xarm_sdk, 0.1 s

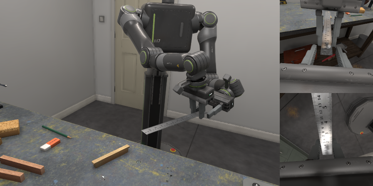R 640 1 63, -14 22 -97, -87 -50 1, 27. L 623 33 60, 46 -83 -31, -88 -48 0, 48. Camera 1309 -327 399, -93 14 -35, 13 99 5
right.set_servo_cartesian([640.0, 0.7, 63.0, 179.6, 15.1, -60.2])
right.set_gripper_position(209)
left.set_servo_cartesian([622.8, 32.5, 60.4, 179.4, -72.0, -60.4])
left.set_gripper_position(371)

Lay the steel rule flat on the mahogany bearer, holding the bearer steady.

right.set_servo_cartesian([640.1, 0.1, 63.1, 179.5, 14.9, -60.2])
right.set_gripper_position(163)
left.set_servo_cartesian([622.6, 32.8, 60.3, 180.1, -72.4, -61.1])
left.set_gripper_position(170)
